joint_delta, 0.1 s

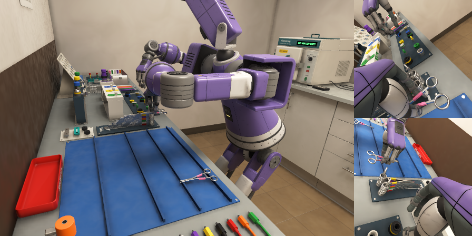R joints -46 64 91 115 116 -81 -44, 298 -436 167, 0 0 -100, 71 70 0, 28, tips 15 25 125, 24 68 125, 6 68 125, -10 40 66. L joints 117 7 -92 112 78 -53 20, 325 -187 100, 0 0 -100, -3 100 0, 13, tips 15 -32 125, 24 -61 126, 7 -59 126, -10 -42 57. Torso joints 426. Base. Camera 620 762 462, -37 -85 -37, -92 39 3

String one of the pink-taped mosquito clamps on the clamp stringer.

R500500500499500500499501t500500500i500499500m500500500r500500500 L520449535416553480465487t501487497i499507498m500505498r500500500 B500500500
